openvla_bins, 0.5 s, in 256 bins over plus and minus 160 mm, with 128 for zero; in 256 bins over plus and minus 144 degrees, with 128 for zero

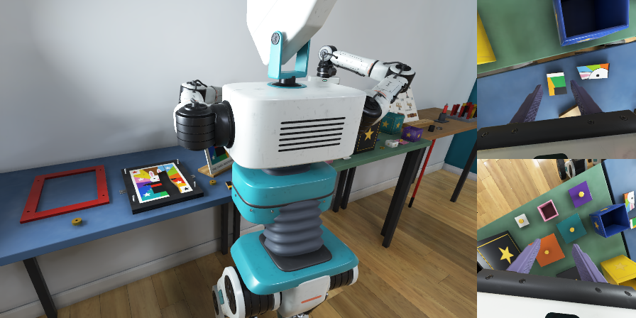R 370 -211 1192, -3 91 41, -99 -7 8, 74. L 21 -44 1212, -2 91 42, 41 39 -83, 66. Base. Camera 1323, 3 -91 -42

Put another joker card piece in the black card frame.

128 128 128 128 128 128 148 128 142 133 128 128 128 107 128 128 128
